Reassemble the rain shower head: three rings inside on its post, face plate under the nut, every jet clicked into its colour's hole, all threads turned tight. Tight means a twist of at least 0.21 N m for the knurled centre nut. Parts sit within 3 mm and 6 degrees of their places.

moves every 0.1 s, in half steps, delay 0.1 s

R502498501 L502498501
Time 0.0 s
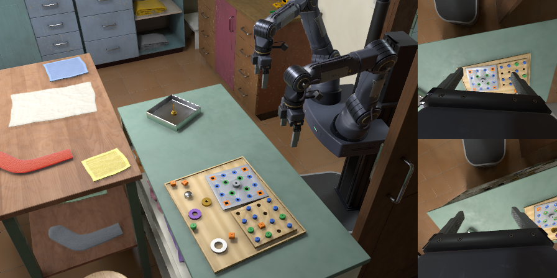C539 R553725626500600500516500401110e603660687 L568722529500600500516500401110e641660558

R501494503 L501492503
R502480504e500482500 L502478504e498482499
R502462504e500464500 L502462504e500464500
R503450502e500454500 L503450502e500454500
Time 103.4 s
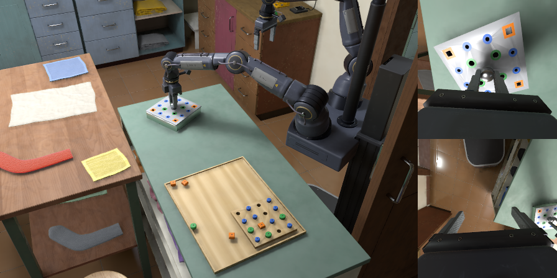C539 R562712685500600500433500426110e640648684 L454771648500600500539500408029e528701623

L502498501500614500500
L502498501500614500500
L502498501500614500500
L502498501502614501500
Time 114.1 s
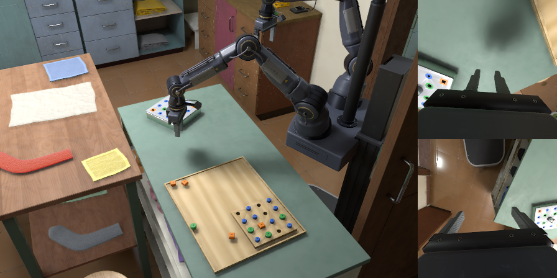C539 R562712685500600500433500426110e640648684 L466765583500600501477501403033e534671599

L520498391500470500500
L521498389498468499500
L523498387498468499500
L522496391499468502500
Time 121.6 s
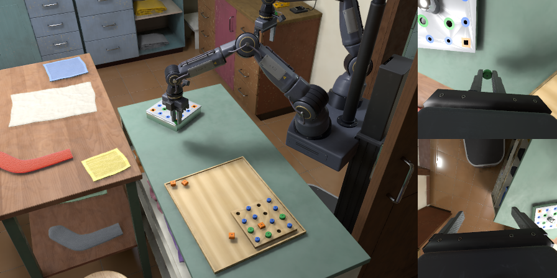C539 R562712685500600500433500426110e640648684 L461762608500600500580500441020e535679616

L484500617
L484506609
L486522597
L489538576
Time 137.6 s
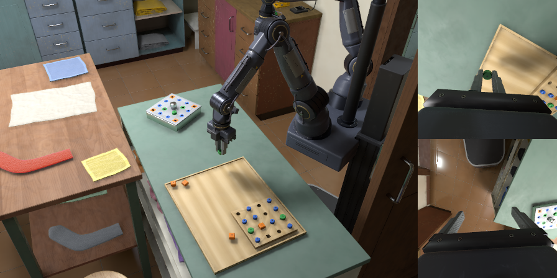C539 R562712685500600500433500426110e640648684 L507762558500600500573500432020e555651591

L456498605500494500500
L453498607
L454498605502496501500
L457498604502494501500
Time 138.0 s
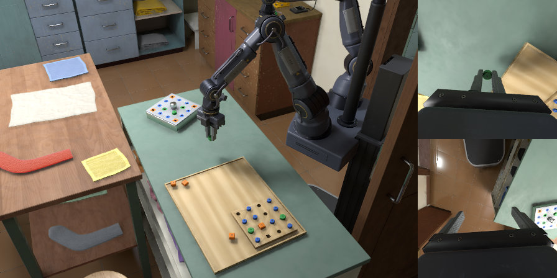C539 R562712685500600500433500426110e640648684 L498762577500600500575500434020e554654600

L456498605502494501500
L457498602499496502500e492534563
L455498603499496502500
L455498603500494500500
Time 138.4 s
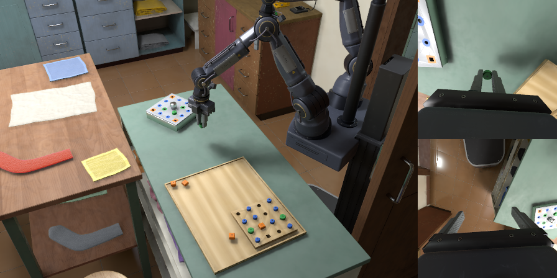C539 R562712685500600500433500426110e640648684 L487762602500600499578500437020e552662616

L454498605
L454498605502496501500
L457498604
L455498601501496503500
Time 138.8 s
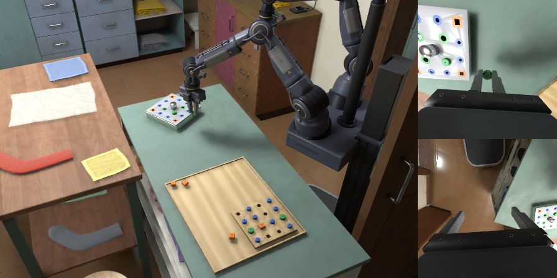C539 R562712685500600500433500426110e640648684 L477762623500600500580500440020e548671625

L455502603
L455508601500500500500e470572534
L462524587e467576529
L471540566
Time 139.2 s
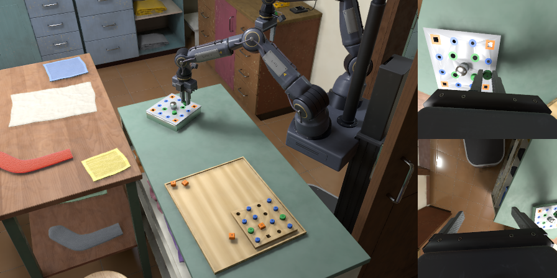C539 R562712685500600500433500426110e640648684 L469764642500600499580499440020e544680631

L484540541
L494530517
L501514504
L501504498
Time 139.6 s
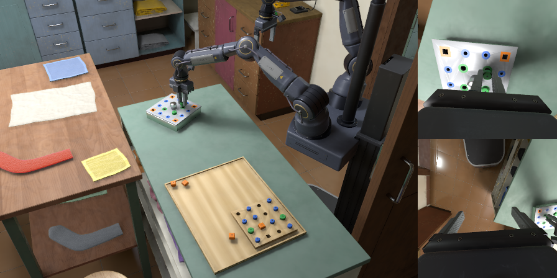C539 R562712685500600500433500426110e640648684 L465772650500600500580500440020e539691634

hold
hold
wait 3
L503496497
hold
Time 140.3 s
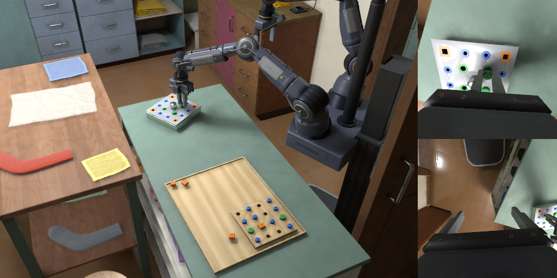C539 R562712685500600500433500426110e640648684 L465772649500600500580500440020e539691633

hold
hold
L504506501
L505512504
L506516502
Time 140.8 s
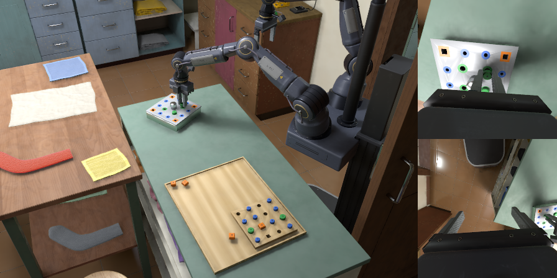C539 R562712685500600500433500426110e640648684 L465772649500600500580500440020e539691633

L504518499
L503522499
L503528497
L503532497
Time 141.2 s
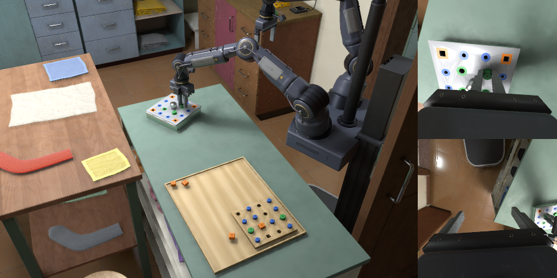C539 R562712685500600500433500426110e640647684 L466774650499600500580501440020e539693634

L503536497
hold
L503528497
hold
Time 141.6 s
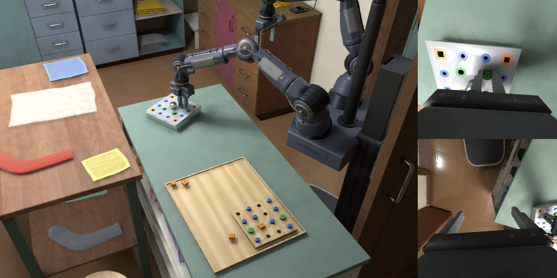C539 R562712685500600500433500426110e640648684 L466776650500600500580500440020e539694634

hold
L503520497
L503512497
L503502497
L503496497
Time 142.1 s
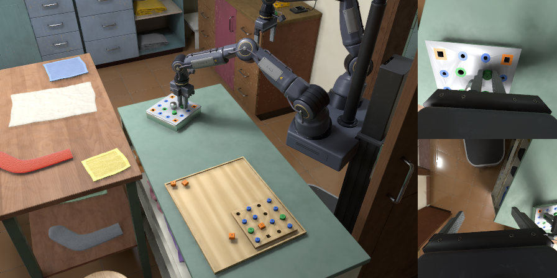C539 R562713685500600500433500426110e640648684 L466776650500600500580500440020e539693634

L503494499
hold
hold
hold
L503494499500500500512
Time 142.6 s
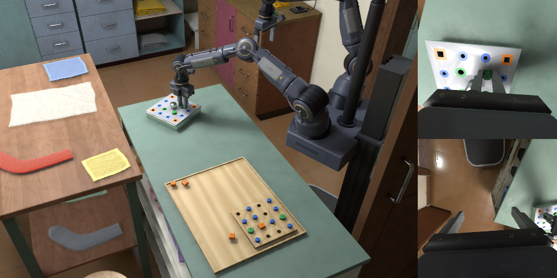C539 R562712685500600500433500426110e640648684 L466776650500600500580500440020e539693634

hold
hold
hold
hold
hold
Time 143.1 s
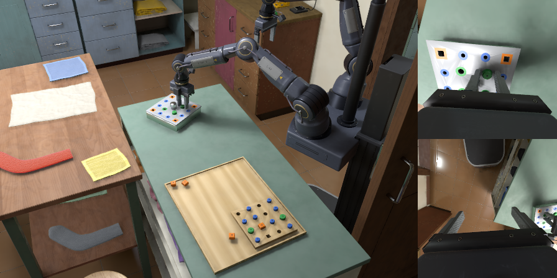C539 R562712685500600500433500426110e640648684 L465775650500600500580500440032e539692634

L503500499
hold
L503500499
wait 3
L504486499
L503470497
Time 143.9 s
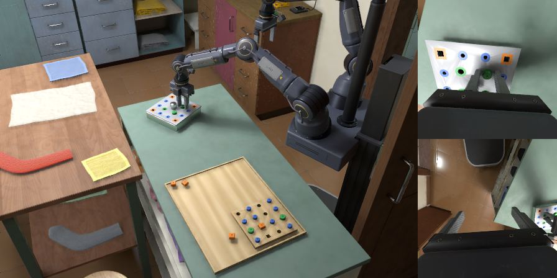C539 R562712685500600500433500426110e640648684 L466775650500600500580500440032e539693634

L508456484
L512452464
L520460433500496500500e520452486
L528474406500492500500
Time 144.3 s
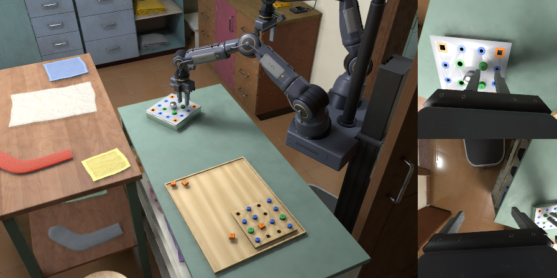C539 R562712685500600500433500426110e640648684 L468766642500600500581500441032e542684631

L532488393500490500500
L533494389500490500500
L534498387500490500500
L533498391500490500500
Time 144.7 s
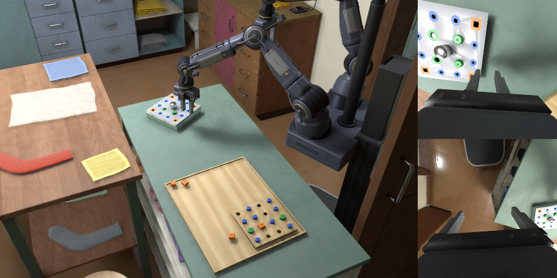C539 R562712685500600500433500426110e640648684 L474765620500600501585501447032e545673624

L533498389498488499500e503472465
L533498389498488499500e501478466
L534500387500486500500
L533498391500486500500
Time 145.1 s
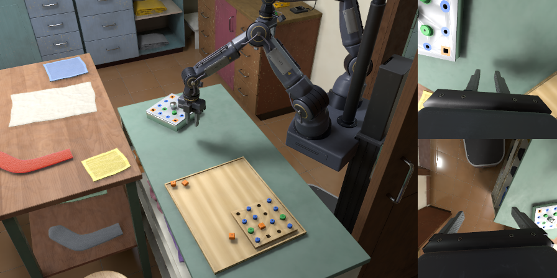C539 R562712685500600500433500426110e640648684 L481765596500600501589501455032e546667615

L532498393498486499500
L533498391498486499500
L533498391500486500500
L534498387500484500500
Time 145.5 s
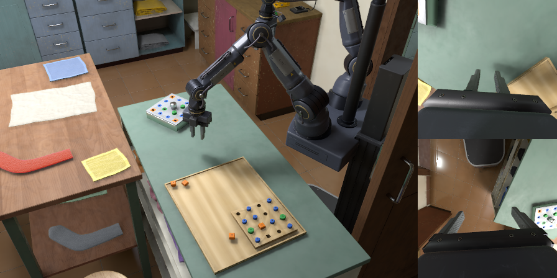C539 R562712685500600500433500426110e640648684 L487765573500600500593500464032e544663604

L533498391500486500500e486498455
L533498391500486500500
L532498393500486500500
L533498389497484501500
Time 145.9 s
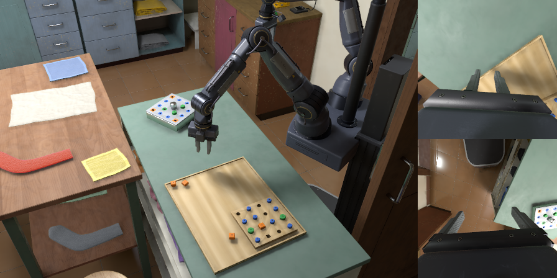C539 R562712685500600500433500426110e640648684 L493765550500600501597500474032e541663594

L533498389497486501500
L533498389500486500500
L533498391500486500500
L533498391500486500500
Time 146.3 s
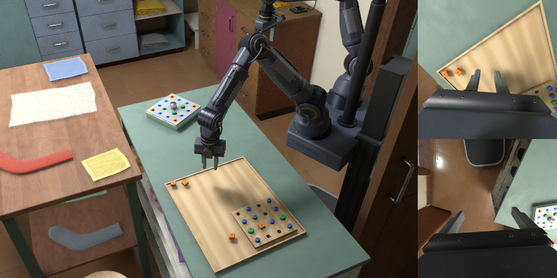C539 R562712685500600500433500426110e640648684 L500765527500600500599500484032e538665581

L533498389500488500500e477530442
L533498391500490500500
L533500391500490500500
L533498389499488502500
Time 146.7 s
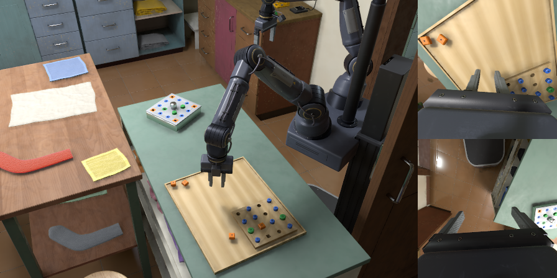C539 R562712685500600500433500426110e640648684 L505765507500600501600500491032e535670571

L533498391497490501500
L533498391497492501500
L533504391500496500500
L535510391
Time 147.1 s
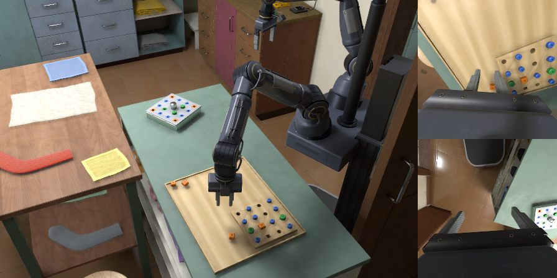C539 R562712685500600500433500426110e640648684 L512765484500600500600500498032e533678556

L529528406
L522544429e503562442
L513546460e497552465
L507532485e496528486
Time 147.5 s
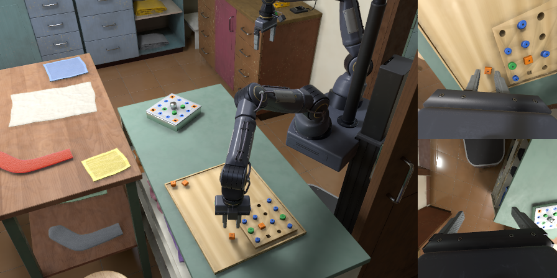C539 R562712685500600500433500426110e640648684 L517773466500600501600500498032e534693538

L503514497
hold
hold
hold
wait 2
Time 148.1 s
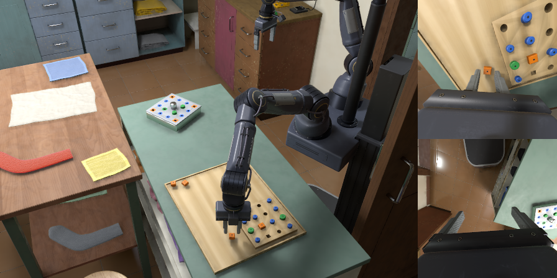C539 R562712685500600500433500426110e640648684 L517775465500600500600500498032e534694538

L501496503
hold
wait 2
L504506499
L504514499
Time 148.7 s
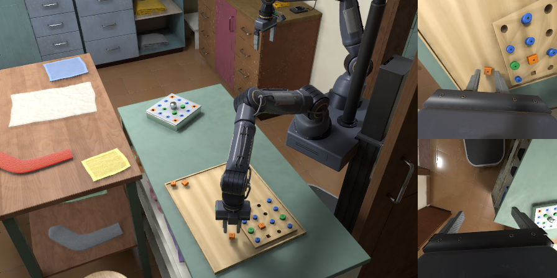C539 R562712685500600500433500426110e640648684 L516775465500600500600500498032e534694538

L505522497
L503524497
L503520499
L502516501
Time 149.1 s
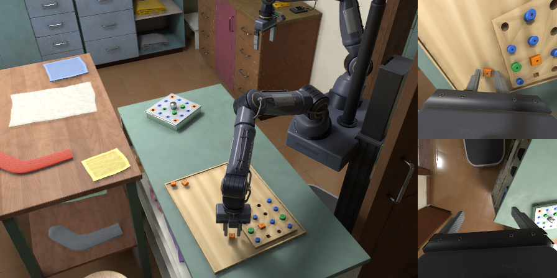C539 R562712685500600500433500426110e640648684 L517779465500600500600500498032e533696537

hold
hold
hold
L503498499500498500468
hold
